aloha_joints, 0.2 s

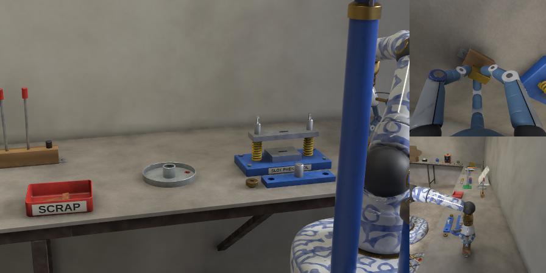R joints 48 47 45 69 -32 76 -94, 574 -230 69, 0 0 -100, 2 100 0, 20, tips 0 -22 145, 14 6 146, -14 7 146. Torso joints 399. Base. Camera -1044 708 657, 92 -25 -32, -26 -97 0
[0.836, 0.825, 0.777, 1.200, -0.561, 1.327, -1.644, 0.14, 0.000, -0.022, 0.145, 0.014, 0.006, 0.146, -0.014, 0.007, 0.146, 0.399, 0.000, 0.000, 0.000]

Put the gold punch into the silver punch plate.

[0.836, 0.822, 0.779, 1.193, -0.558, 1.337, -1.647, 0.03, 0.000, -0.010, 0.140, -0.004, -0.002, 0.135, 0.004, -0.001, 0.136, 0.399, 0.000, 0.000, 0.000]
